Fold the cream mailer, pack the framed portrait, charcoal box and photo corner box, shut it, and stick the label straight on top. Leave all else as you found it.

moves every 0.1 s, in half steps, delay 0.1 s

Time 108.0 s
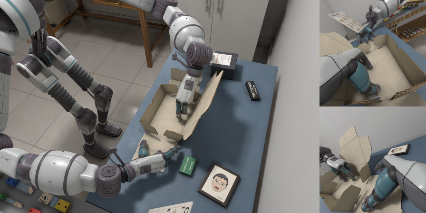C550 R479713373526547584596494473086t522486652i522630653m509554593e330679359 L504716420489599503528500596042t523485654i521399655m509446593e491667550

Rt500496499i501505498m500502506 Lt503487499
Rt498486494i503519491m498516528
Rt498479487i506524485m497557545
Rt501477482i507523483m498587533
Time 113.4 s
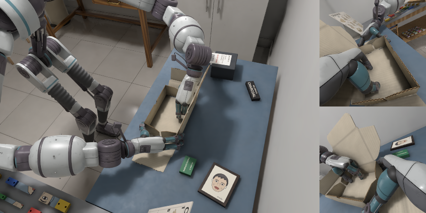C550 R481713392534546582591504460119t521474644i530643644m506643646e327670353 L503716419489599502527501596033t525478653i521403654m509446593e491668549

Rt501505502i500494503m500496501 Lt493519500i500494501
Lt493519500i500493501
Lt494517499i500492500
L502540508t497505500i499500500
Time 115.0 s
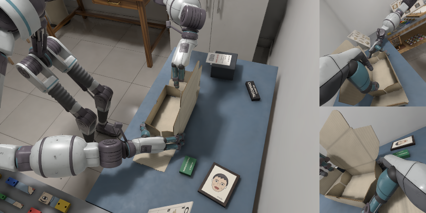C550 R482713391533547582592504460119t521474644i530643644m506642647e327670353 L503686438494598482526519595029t521476653i522408655m509446593e492661574

L530512606464496490500
L529516601466496491500
Rt500504501m499496501 L524518577474492496500
L518518552486488501500
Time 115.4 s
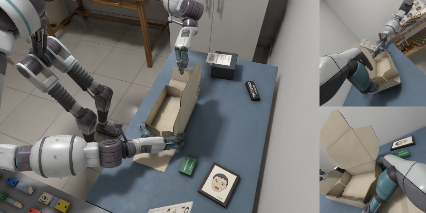C550 R482713392533547582592504460119t521474644i530643644m506642647e327670353 L509687458502591459525539589030t521477653i522407655m509446593e480667602

L512518535492486502500
R501504498502500501500 L513520533492486502500e473496546
L510524529492486502500e473500542
L508526526492488502500
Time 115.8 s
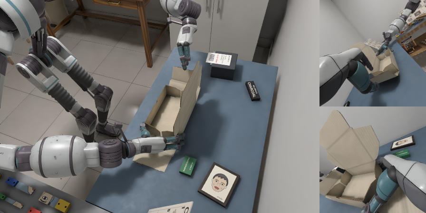C550 R482713391534546582592504460119t522475644i530643644m506642647e327670353 L512690466505588453516545588030t521477653i522407655m509446593e473668614

R500504500 L504532516495492501500
L503538511497498501500
L502542504497502501500
L501544498497502501500
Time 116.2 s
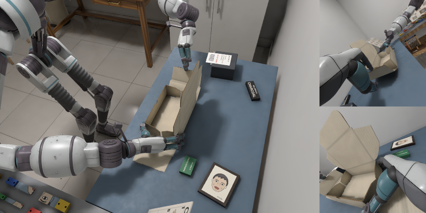C550 R482713392534546582592504460119t522475644i530643644m506643647e327670353 L513696469506587451512549587030t521477653i522407655m509446593e468670619

L499546497497502501500
L499544497
Rt498503501m500495502 L499530497498500499500
hold
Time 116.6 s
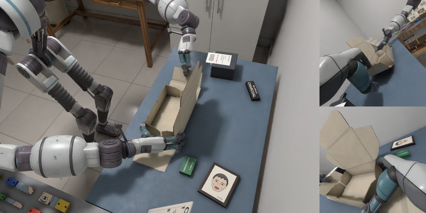C550 R482713392534546582592504460119t522475644i530643644m506643647e327670353 L513705468505586449513550586030t521477653i522407655m509446593e465675617

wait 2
L500502500
hold
L503502499
L503502499
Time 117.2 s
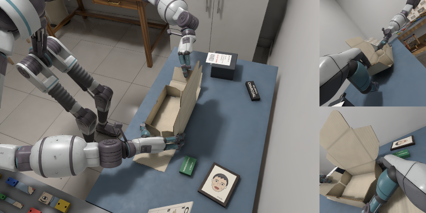C550 R482713392534546582591504460119t522475644i530643644m507643647e327670353 L513706468506586449513550585030t521477653i522407655m509446593e465676617

hold
hold
L496498479492510502500
L490494457485520502500e502538453
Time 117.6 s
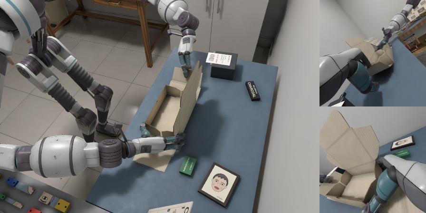C550 R482713392534546582591504460119t522475644i530643644m507643647e327670353 L513706468506585448513551585030t521477653i522407655m509446593e465676617

L485494442482526503500e505546436
L487492443485526502500
L485496442487526502500
Rt497503501i499495502m500496501 L485496442489524503500m500500501
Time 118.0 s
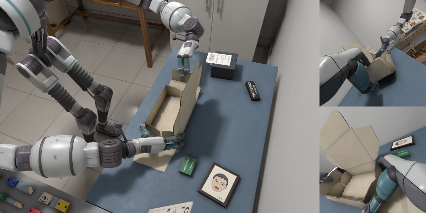C550 R482713392534546582591504460119t522475644i531643644m507643647e327670353 L510704457494579438526561575030t521477653i522407655m509446592e466684606

Rt500501500i500498501m500499500 L482500440491520504500
Rt500499500i500501500m500501500 L481502442495516501500e515516439
Rt500499499i500501499m500501499 L475506444505508499500e522498455
Rt498499499 L473508447515500495500e529482471
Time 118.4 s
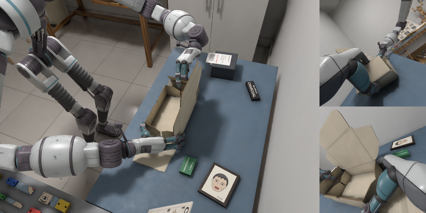C550 R482713392533546582592505460119t522474644i531645643m507644647e327670353 L506703445485575436535565567036t521481653i522405655m509446594e468690591

Rt500499499i499500499m500501499 L479506464512498495500t501493500i500503500
Rt497498499i500501499m500501499 Lt501490500i500505500
Rt498498499 L497506498500500500500t501488500
Rt499498499 Lt501486499i500507499m499500499
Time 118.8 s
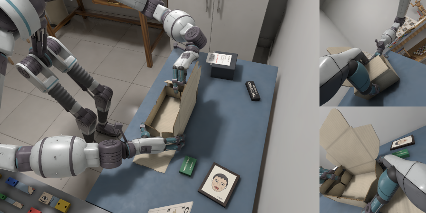C550 R482713391533546582592505460119t520472643i531647642m507645645e327670353 L503704440487580441536559572040t521485654i521403655m509446594e473687588

Rt501499499 Lt501485499
Rt502500499i500499500 Lt502484499i501507499
Lt502483499i501507500
Rt503500500 Lt502482499
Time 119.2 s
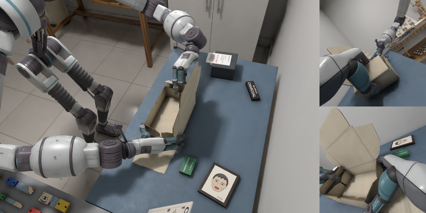C550 R482713391533546582592505460119t519471642i530647641m507646645e327670353 L503704440488580441536559572038t521483654i522405654m508446593e473687588

Rt504497498i500502498m500502498 Lt501481498i500508500
Rt505497498 Lt501480498
Rt505497498 Lt501480497i500509499m501500500
Rt506496498i500501500 Lt502479497
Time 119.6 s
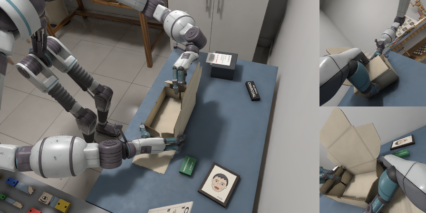C550 R482713391533546582592505461119t521472642i530649639m507647643e327670353 L503704440488580441536559573037t521483654i521405655m508446593e473687588

Rt503494497 Lt502478496i501510499
Rt502493496 Lt503477496
Rt501492496i500499501 Lt503476496
Rt501492495 Li501510499
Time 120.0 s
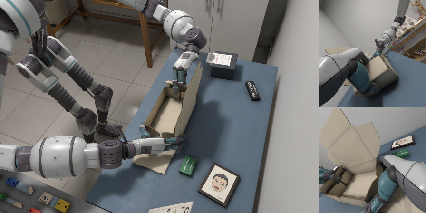C550 R482713391533546583592505461119t522473642i530650639m507648643e327670354 L503705440488580441536559573036t520482653i521405654m509446593e472687588

Ri500498501 Lt503475496
L498500496500500500500t503474496i501511500
Rt503504503i499500500m499499500 L493502489511498497500t503473495
Rt501510507i499499500 L488504481523496493500t503472495m499500501
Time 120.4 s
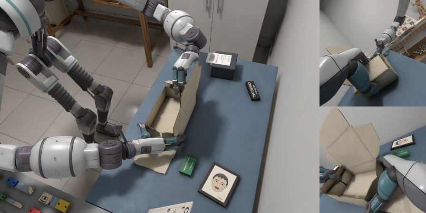C550 R482713391532546583592505461119t521460635i530650639m507648643e327670354 L503705440488581442536558573036t521482653i521405654m509446593e473687588

Rt501511508 L487508478529496490500t504472495i501512499
Rt501509506 L489510479530496488500t505471495i502513499
Ri501499501m500498501 L490514482530496488500
Rt502505503 L490516485530496488500t506472495i501513499
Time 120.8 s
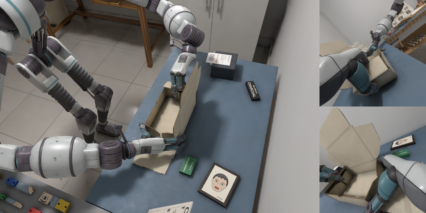C550 R482713391532546583592505461119t520466640i529650639m506648643e327670354 L502706437497592461538537585033t519479653i522405655m508446593e480678585

Rt502503502i501498502 L492520486530496488500e532462466
L494524487530496488500t507473495i501513498e530464462
Rt501502501 L495526488529496490500m500499500
L496528491529496490500i500510498
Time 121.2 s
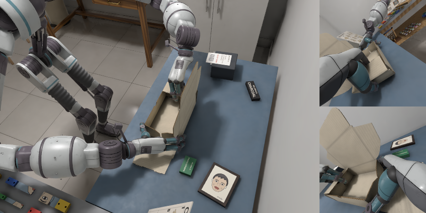C550 R482713391533546583592505461119t520467641i530649640m506647643e327670354 L502709436507598483538513592026t521474653i522410654m508446591e487669578

Ri500499500 L499530495526496492500t506478496m501499503
Rt501501501 L499528497520496493500i500506499
Rt502500500 L501528503t504482496i499504500
Rt502499500i501500500m501500500 L500526507506500501500t504484496i499502500m500500507
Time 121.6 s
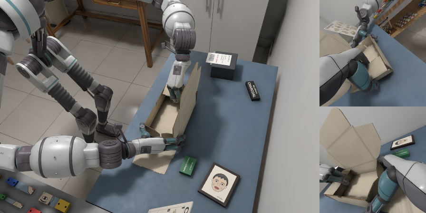C550 R482713391533546582592505460119t519467641i529649639m506647643e327670354 L502711436514599499536495593021t523471653i522413654m509445588e491664570

L501526510t503485497i499501500m499500508
Rt502498499i501500500 L503526511t503487498i499501500
Rm499500500 Lt502488498i499501500m499500509
Rt501500500i500499501m499499500 L501528510t502490498i499501500
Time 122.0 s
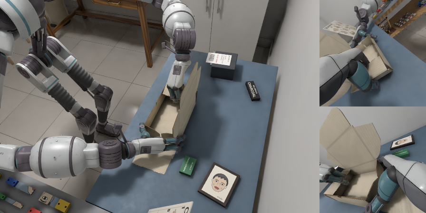C550 R482713391533546582592505460119t520466640i530650639m507647643e327670354 L502711437514599499537495593022t523470653i522410654m509445589e491664570

Rt501502501i500498501 L501528510503500502500t502492498i499501500m499501509
Rt501503502 Lt502493499i499501500m499501510
Rt501503502i500497502m500498501 Lt501495499i499501500
Lt501496499i499501500
Lt500497500i499501500m500500510
Rt501502501i500499501 Lt500498500
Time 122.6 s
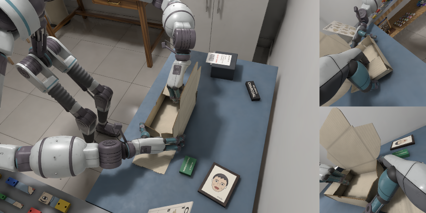C550 R482713391533546582592505460119t519467641i530649640m506646644e327670354 L502711437514599499538495593023t523470653i522408655m508446590e491664570

Rt501501500m500499500 Lt500499500i499501500m500500511
Rt501500499 Lt499500500
Rt501499499i500499500m501500500 L503528511498500503500t499501500m500499511
L504528514488500509500t499502500i499501499
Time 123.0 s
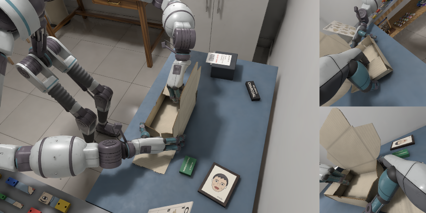C550 R482713391533546582592505460119t520467641i530650640m506646643e327670354 L502711437514599499538495593024t523472653i521407655m508447591e491664570

Rm500500501 L505526515478502513500t499503500
L506526517475502515500t499503500
Rt501500500i500499501m499499500 L506524517475502515500t499503500
L508524518473502514500t499503500
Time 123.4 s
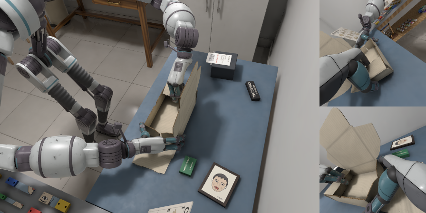C550 R482713391533546582592505460119t520466640i530650639m507647644e327670353 L502710437509599486539509592028t522474653i521405654m509446594e488668576

Rt502501501 L505524515473504514500t500502500
L506522513473504514500i500504500m500499507e468536534
Rt500501500 L506522510478502513500m500499506
Li500506500m500500505
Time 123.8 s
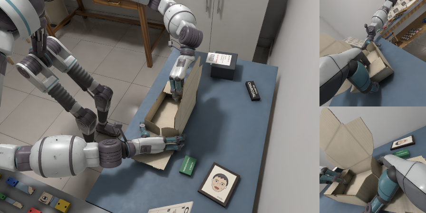C550 R482713392533546582592505460119t522467641i530649640m506646644e327670353 L502710438500595468540529587031t521477653i521404654m509446595e483674583

Rt500499499 Li500507499m500500504
Li500508499
Rt499496498 Li500509499m499501503
Lm499501502
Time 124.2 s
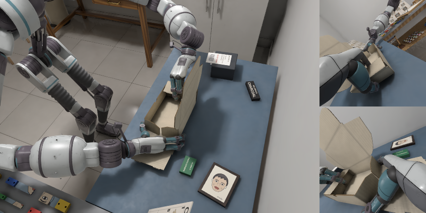C550 R482713392533547582592505460119t522470642i530649640m506646644e327670353 L502710439498593463540534585032t521477653i521404654m509445595e482675585

hold
Li500508500m500501502
Ri500501500 Li500508500m500501502
Lm500501502
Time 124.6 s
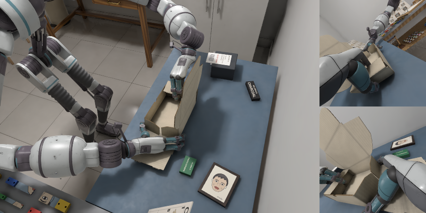C550 R482713391533547582592505460119t521467641i530649640m506646644e327670353 L502710438498593464540534585031t521477653i521406654m508446594e482675585

Rt500499500i500500501m499500501 Li500508499m500501502
Lt500503500i500505499
Ri500499500 L505518508t500506500i500501500m500501502
L505516508t500509500i499495500
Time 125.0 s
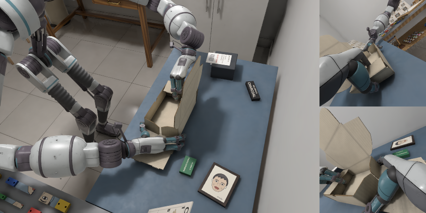C550 R482713392533547582592505460119t521467641i530649641m506647644e327670353 L502710438498593463540534585031t521478653i522407654m508446593e482675585

L505512508t500510500i499491500
L505510508i500490500m500501501
L506508506500498500500
L506504506
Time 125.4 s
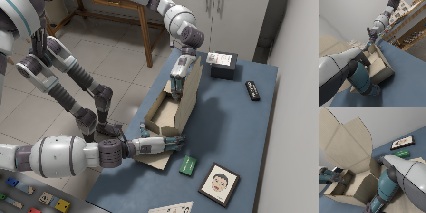C550 R482713392533547582592505460119t521466641i530649641m506646644e327670353 L502710439498593464540534585046t521488653i521398655m508446594e482675585

L505494508m500501500
L505482508499500502500
L505474508
L504472509
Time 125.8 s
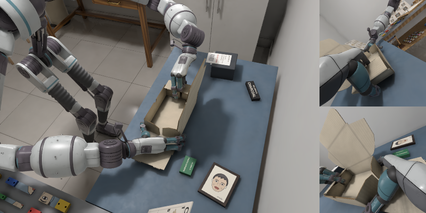C550 R482713392533546582592505460119t521466641i530649640m505646645e327670353 L503708440498593464539534585048t521490653i521395655m508447593e482674586

L502466508m500499500
L504456509t500496500i500502500m500499499
L506448513499500502500t500494500i500505500
L510446522494500503500t500499500e505480524
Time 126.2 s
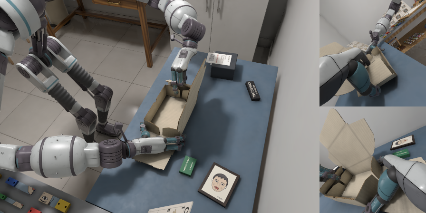C550 R482713392533546582592505460119t521466641i530649640m505646645e327670353 L504701442498593463539534585048t521489653i521395655m508446593e483672587

L513448533487500506500t500498500i500501500
L516458540483498509500t500491500i501507500m500500498
L511476525487498506500t499500500i500501500m500500499
L506494510494500503500t500499500m500500501
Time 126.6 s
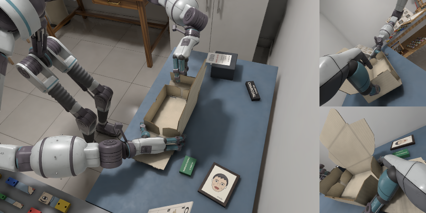C550 R482713391533546582592505460119t521466641i530649640m506646645e327670353 L506690447495590457538542583040t522484653i521400655m508446592e482669594

Li500498500
hold
hold
L500500500
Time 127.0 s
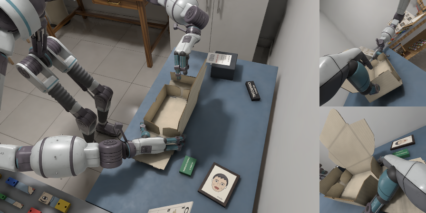C550 R482713391533546582592505460119t521466641i530649640m506646645e327670353 L507689448494589454537545581039t521483653i522401655m508446593e481670595

hold
L497486494509500496500
L494464483524500491500
L484458460531498486500
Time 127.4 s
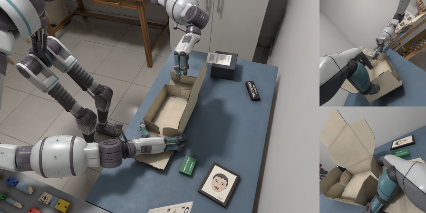C550 R482713392533546582592505460119t521466641i530649640m506646645e327670353 L507689448495589456537543582039t521483653i522401655m508446593e482669594

L473472435534498485500e555438419
L462496415534496485500e550450395
L460508402534496485500e543458377
L459532404527492490500e525482383
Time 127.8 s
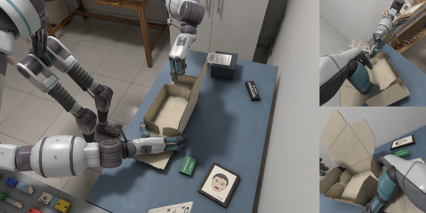C550 R482713392533546582592505460119t521466641i530649640m506646645e327670353 L502683437504597477539520590039t521483653i522401655m508446593e493658579

L465548410516488493500e509504403
L471568423508484495500e495524423
L475576429505484496500e489532433
L481578445504488498500e486534450
